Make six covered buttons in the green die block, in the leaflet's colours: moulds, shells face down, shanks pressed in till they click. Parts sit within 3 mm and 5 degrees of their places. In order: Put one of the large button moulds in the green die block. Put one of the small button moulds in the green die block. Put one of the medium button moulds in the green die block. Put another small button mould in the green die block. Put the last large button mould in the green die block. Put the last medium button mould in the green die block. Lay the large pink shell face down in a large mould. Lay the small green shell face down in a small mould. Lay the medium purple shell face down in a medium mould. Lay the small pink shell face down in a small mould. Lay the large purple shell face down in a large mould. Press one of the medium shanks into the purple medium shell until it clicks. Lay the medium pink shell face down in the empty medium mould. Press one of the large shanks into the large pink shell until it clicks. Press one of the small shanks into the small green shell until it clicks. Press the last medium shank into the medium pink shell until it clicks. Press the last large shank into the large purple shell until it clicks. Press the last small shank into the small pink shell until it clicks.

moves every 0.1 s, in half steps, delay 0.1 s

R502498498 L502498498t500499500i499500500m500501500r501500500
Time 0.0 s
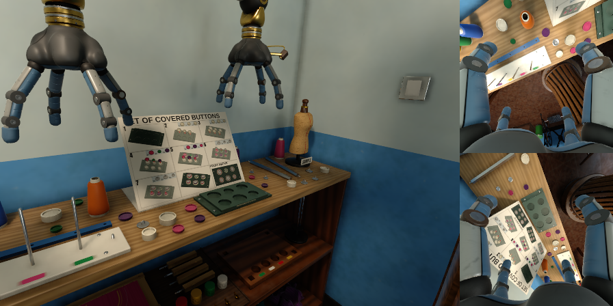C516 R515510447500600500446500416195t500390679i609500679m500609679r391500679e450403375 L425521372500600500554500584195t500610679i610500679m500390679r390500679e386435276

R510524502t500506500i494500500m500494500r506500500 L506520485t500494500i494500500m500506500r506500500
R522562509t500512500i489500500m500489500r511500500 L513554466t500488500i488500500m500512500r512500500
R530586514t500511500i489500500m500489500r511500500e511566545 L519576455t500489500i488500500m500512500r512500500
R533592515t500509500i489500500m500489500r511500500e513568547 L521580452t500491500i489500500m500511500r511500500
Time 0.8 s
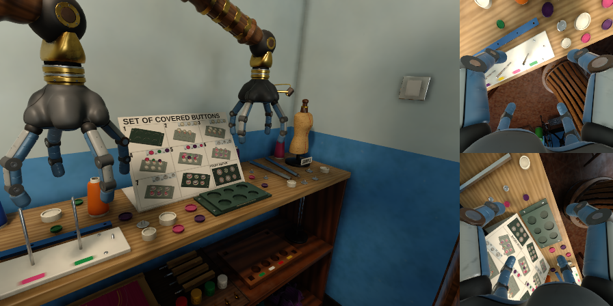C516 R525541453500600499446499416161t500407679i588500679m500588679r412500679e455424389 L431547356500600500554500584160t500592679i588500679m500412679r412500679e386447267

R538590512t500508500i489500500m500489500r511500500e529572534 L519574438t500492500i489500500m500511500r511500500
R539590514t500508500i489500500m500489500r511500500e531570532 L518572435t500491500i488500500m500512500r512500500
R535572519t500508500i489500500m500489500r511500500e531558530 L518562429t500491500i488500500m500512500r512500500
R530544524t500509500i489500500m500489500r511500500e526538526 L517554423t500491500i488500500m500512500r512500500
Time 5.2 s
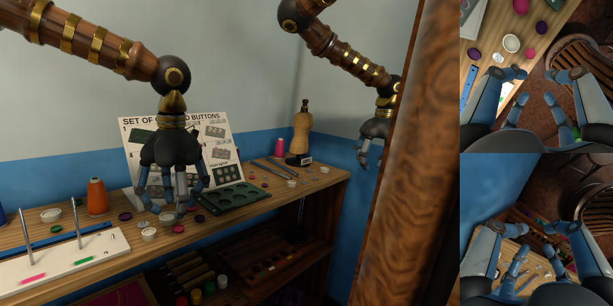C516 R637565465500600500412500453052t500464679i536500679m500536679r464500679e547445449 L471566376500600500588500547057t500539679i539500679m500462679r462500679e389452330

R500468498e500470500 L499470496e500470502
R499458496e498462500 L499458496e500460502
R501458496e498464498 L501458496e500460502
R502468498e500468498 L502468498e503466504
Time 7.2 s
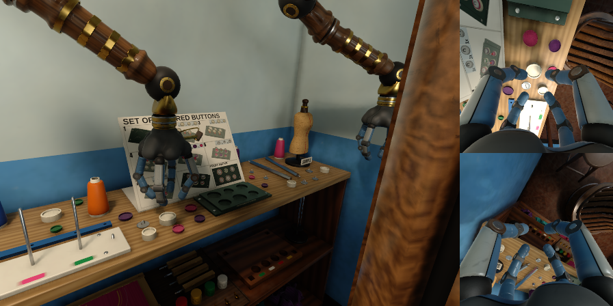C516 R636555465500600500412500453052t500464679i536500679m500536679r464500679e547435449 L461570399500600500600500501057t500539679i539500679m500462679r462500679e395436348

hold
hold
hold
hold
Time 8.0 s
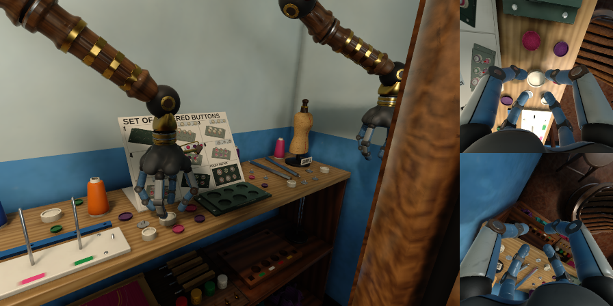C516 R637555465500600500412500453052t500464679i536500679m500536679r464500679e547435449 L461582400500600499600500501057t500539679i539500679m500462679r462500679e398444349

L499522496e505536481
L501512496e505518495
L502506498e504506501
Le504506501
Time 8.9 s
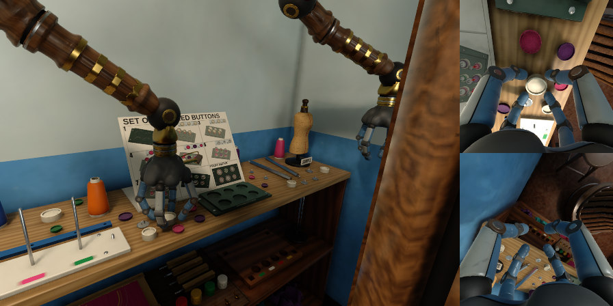C516 R636556465500600500412500453052t500464679i536500679m500536679r464500679e547435449 L461588400500600500600500501056t500538679i539500679m500462679r462500679e400453345

Lt500495500i495500500m500505500r505500500
Lt500495500i495500500m500505500r505500500
Lt500495500i495500500m500505500r505500500
Lt500498500i495500500m500505500r505500500
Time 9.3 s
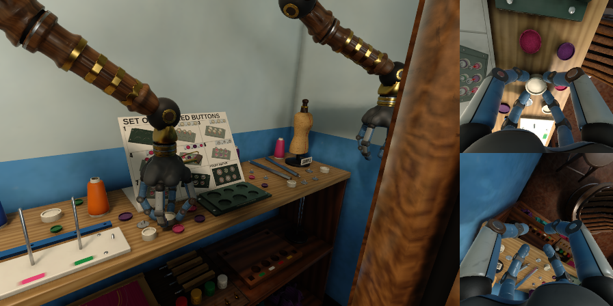C516 R636555465500600500412500453052t500464679i536500679m500536679r464500679e547435449 L461588400500600500600500501044t500532679i533500679m500467679r468500679e400453345

Lt500498499i498500499m500503499r502500499
Lt500497498i496500498m500504498r504500498
hold
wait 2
L500488498
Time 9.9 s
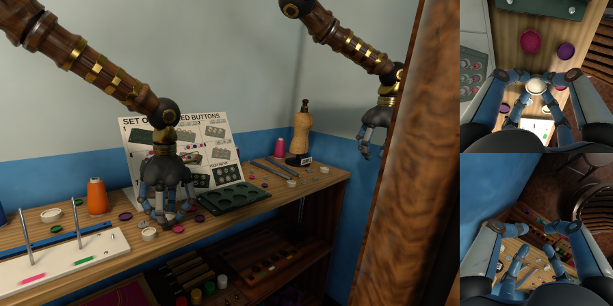C516 R636555465500600500412500453052t500464679i536500679m500536679r464500679e547435449 L461588400500600500600500501042t500531679i531500679m500469679r469500679e400452345

L502476500500502500500
L514468512
L527466528500504500500
L539464547500506502500
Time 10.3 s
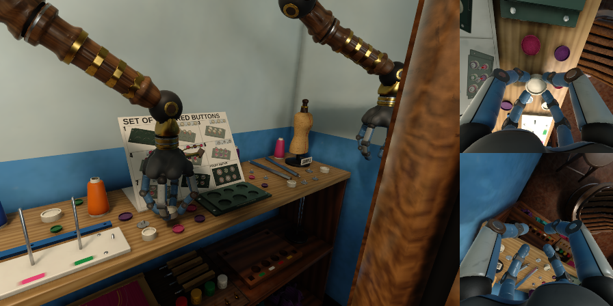C516 R636555465500600500412500453052t500464679i536500679m500536679r464500679e547435449 L463583402500600500600500500042t500531679i531500679m500469679r469500679e399450346

L552464561500508500500
L559476570500508500500
L562488574500508500500
L566496573500508500500
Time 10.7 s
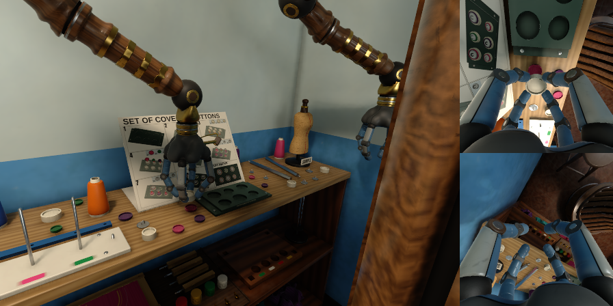C516 R637556465500600500412500453052t500464679i536500679m500536679r464500679e547435449 L474577416500600500600500494042t500531679i531500679m500469679r469500679e406448358

L563498571502508500500
L559498568502508500500
L552500561502508500500e559516544
L530512536
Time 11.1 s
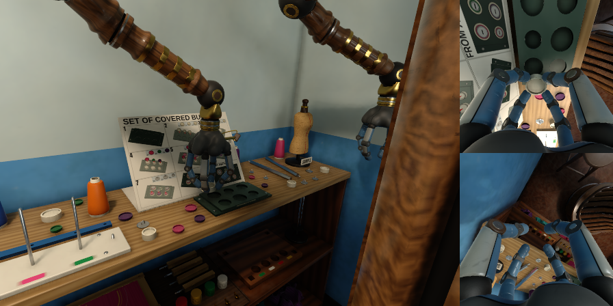C516 R637556465500600500412500453052t500464679i536500679m500536679r464500679e547435449 L488577433500600499599500487042t500531679i531500679m500469679r469500679e421449373

L509524509
L497522496
L497512494
L497504496
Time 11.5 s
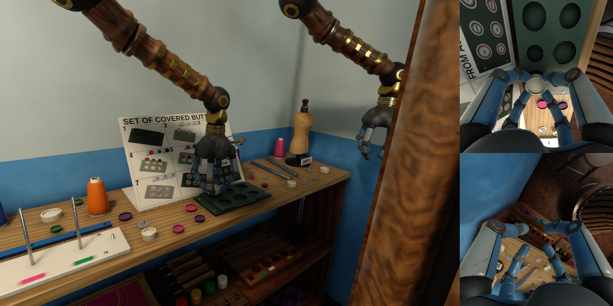C516 R637556465500600500412500453052t500464679i536500679m500536679r464500679e547435449 L491581436500600500599500486042t500531679i531500679m500469679r469500679e427453376

hold
hold
hold
L502504500
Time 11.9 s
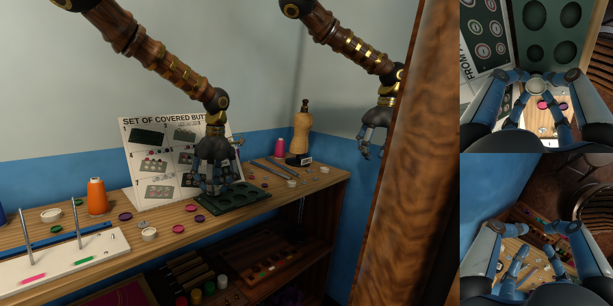C516 R637556465500600500412500453052t500464679i536500679m500536679r464500679e547435449 L491581436500600500599500486042t500531679i531500679m500469679r469500679e427454375

L502508502
L502506500
L500502498
L500502498
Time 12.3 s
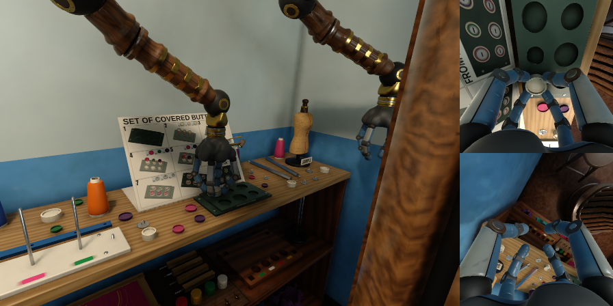C516 R637556465500600500412500453052t500464679i536500679m500536679r464500679e547435449 L491583436500600500599500486042t500531679i531500679m500469679r469500679e428455376

L500504498
L499506496
L499506496
L500504498
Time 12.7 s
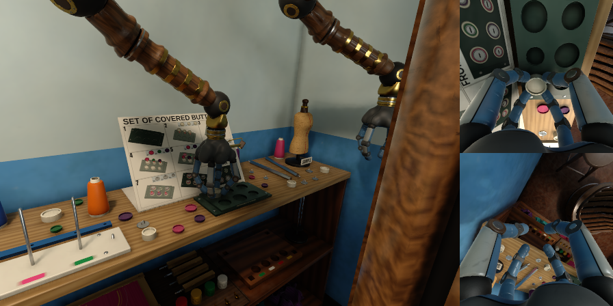C516 R637556465500600500412500453052t500464679i536500679m500536679r464500679e547435449 L491584436500600500599500486042t500530679i531500679m500468679r469500679e429455376

hold
hold
Lt500499500i498500499m500502499r502500499
L499498496t500500501i499500500m500501500r500500501
L499496496t500501500i501500500m500499500r499500500
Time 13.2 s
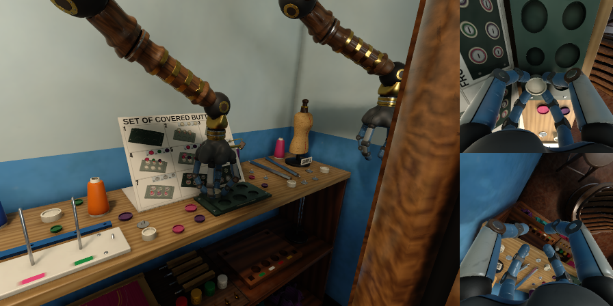C516 R637556465500600500412500453052t500464679i536500679m500536679r464500679e547435449 L491585436500600500599500486043t500531679i532500679m500468679r469500679e429456376

L498494498t500502500i502500500m500498500r498500500
L498484498t500502499i503500500m500497500r498500499
L495472493t500503500i503500500m500497500r497500500
L479464465t500503500i503500500m500497500r496500500
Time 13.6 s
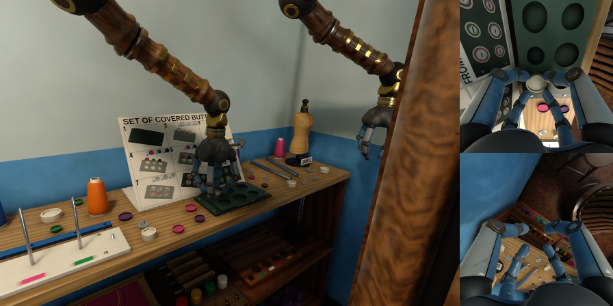C516 R637556465500600500412500453052t500464679i536500679m500536679r464500679e547435449 L491582436500600500599500486047t500533679i534500679m500466679r467500679e428455376

L458464434
L445474417t500502500
L442484412
L442488410e438486439
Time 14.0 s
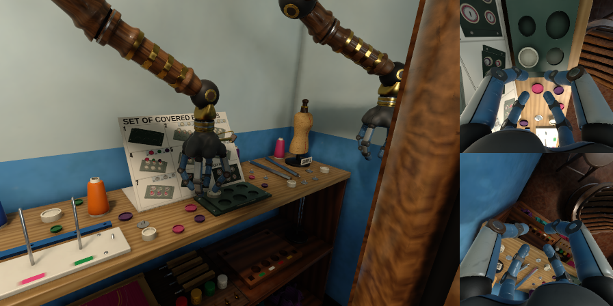C516 R637556465500600500412500453052t500464679i536500679m500536679r464500679e547435449 L481576422500600501599500486052t500536679i536500679m500464679r464500679e416449368

L444490409e442488434
L444490411
L442488412
L442490412
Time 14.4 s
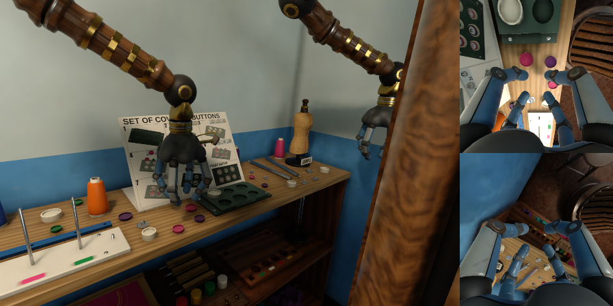C516 R637555465500600500412500453052t500464679i536500679m500536679r464500679e547435449 L469573403500600501599500486053t500536679i536500679m500464679r464500679e401444353

L443490414
L447490415
L452490424
L471494456
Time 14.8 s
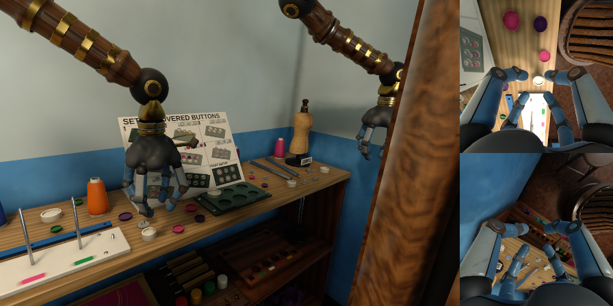C516 R636555465500600500412500453052t500464679i536500679m500536679r464500679e547435449 L456571384500600501599500486053t500536679i536500679m500464679r464500679e390438337

L492498487
L502500500
hold
hold
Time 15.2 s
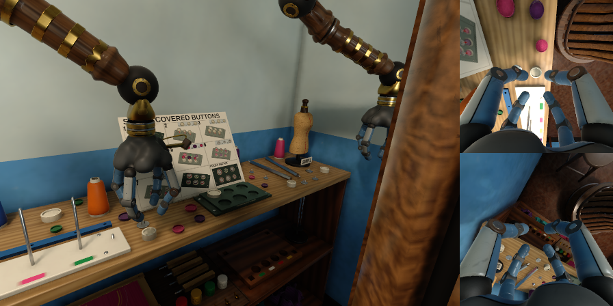C516 R636555465500600500412500453052t500464679i536500679m500536679r464500679e547435449 L453571381500600500599500486053t500536679i536500679m500464679r464500679e388436332

hold
Re493512493
Re485536480
Re479554471
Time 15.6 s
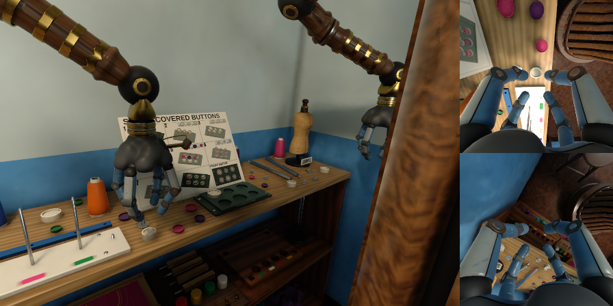C516 R636555465500600500412500453052t500464679i536500679m500536679r464500679e547436448 L454571381500600500599500486053t500536679i536500679m500464679r464500679e388436332

Re481560466
Re483558466
Re487556466
Re491558465
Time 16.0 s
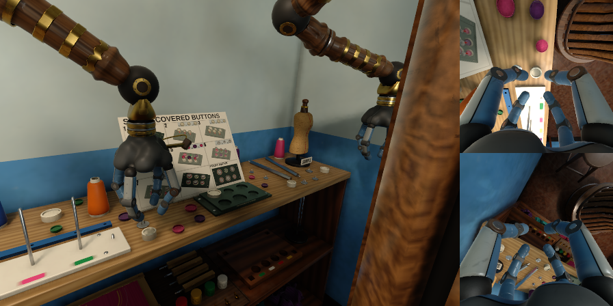C516 R636555465500600500412500453052t500464679i536500679m500536679r464500679e542448441 L453571381500600500599500486053t500536679i536500679m500464679r464500679e388436332

Re492556463
Re496556462
Re500556462
Re503556463
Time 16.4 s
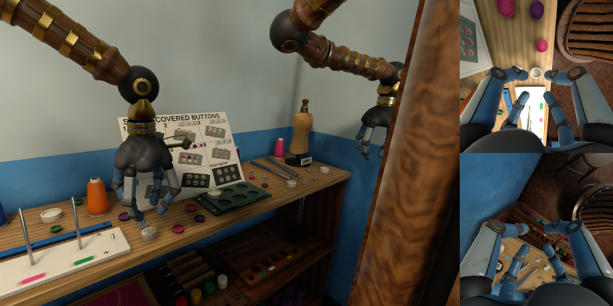C516 R636555465500600500412500453052t500464679i536500679m500536679r464500679e541461433 L454571381500600500599500486053t500536679i536500679m500464679r464500679e388436332

Re505554463
Re508552462
Re510540470 L502498498
hold
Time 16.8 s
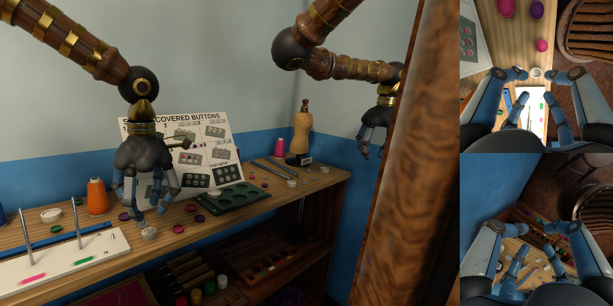C516 R636555465500600499412500453052t500464679i536500679m500536679r464500679e541473424 L453571381500600500599500486053t500536679i536500679m500464679r464500679e388436332

hold
hold
R494508511500484500500e496482513 L500546502t500499499i498500499m500502499r502500499
R485514524502468500500e494482511 L500586502t500493497i489500496m500511496r511500496e525568506
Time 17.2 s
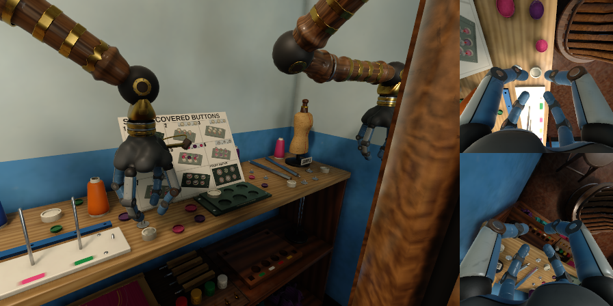C516 R636556465500600500413500451052t500464679i536500679m500536679r464500679e542476423 L453572381500600500599500486053t500536679i536500679m500464679r464500679e388436332

R482516531502464500500 L502576500t500498500i498500500m500503500r502500500e521570489
R482516531500462500500 L500542500t500495498i492500497m500508497r508500497e514560472
R484514527500462500500 L502522498t500487494i482500491m500518491r518500491e509538478
R486512526502464500500 L502514498t500499500i499500500m500501500r501500500e507518495
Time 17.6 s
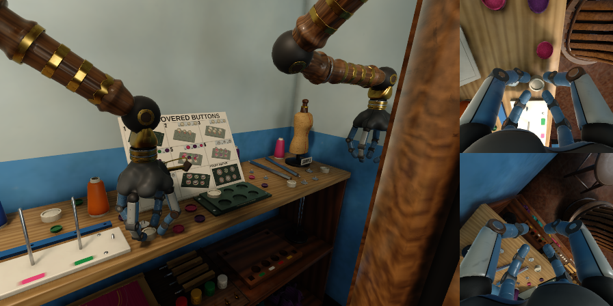C516 R632560472500600500430500428052t500464679i536500679m500536679r464500679e542475423 L453587382500600500599500486040t500531677i529500677m500471677r471500677e392450330

R486512528502464500500 Lt500496498i493500497m500508497r507500497e504508501
R484510529500462500500 Lt500503501i501500501m500498501r499500501
R484510527500462500500 Lt500499500i498500500m500502500r502500500
R484508529502464502500 Li497500500m500502500r503500500
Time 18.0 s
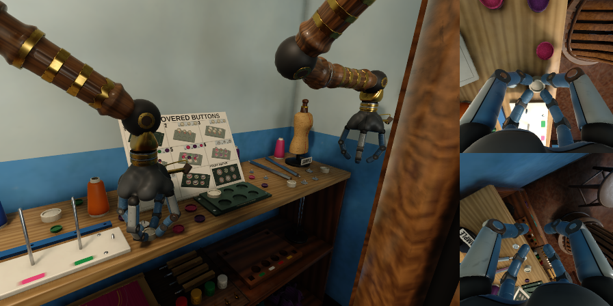C516 R629562478500600500454500411052t500464679i536500679m500536679r464500679e544479420 L454588382500600500599500486032t500528675i525500675m500476675r475500675e392452328

R486508526502464502500 Lt500498500r504500499
R486506526502464500500 Lt500499501i498500500m500501500r502500500
R486506526502464500500 Lt500501501i501500500m500499501r500500501
R488506526500464500500e521522491 Lt500502501i502500501m500497501r498500501
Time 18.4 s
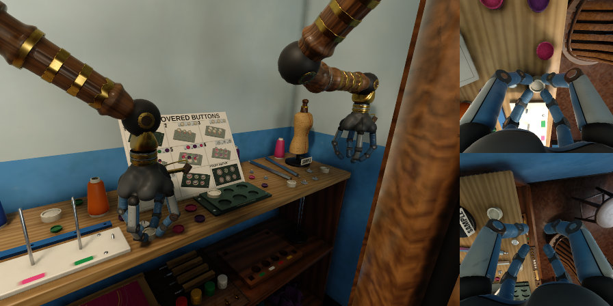C516 R625564485500600500481500402052t500464679i536500679m500536679r464500679e546482418 L454588382500600500599500486031t500528677i525500676m500476676r474500676e392452328

R488506528500464500500e523524490 Lt500503501i503500501m500496502r498500501
R488508528502464502500 Lt500501501m500498502
R488506528502464502500 Lt500503501i506500502m500493502r494500502
R488506530502462500500 Lt500503501
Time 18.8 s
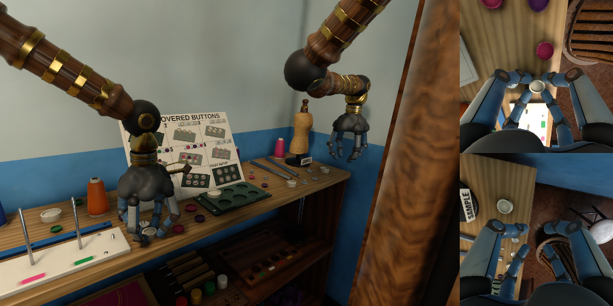C516 R622566492500600500509500400052t500464679i536500679m500536679r464500679e550487417 L454588382500600500599500486037t500530678i527500677m500473678r473500677e392452328

R491504524502470500500
hold
hold
R500498500500484500500 Lt500499500r501500500
